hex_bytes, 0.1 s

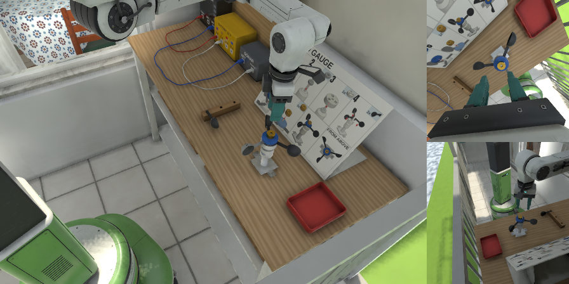R 174 596 607, 0 100 0, -1 0 -100, 42. Base. Camera 842, 0 77 64, 100 0 0

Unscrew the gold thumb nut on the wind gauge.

80781B83B7F97FCA0F8EC800800800
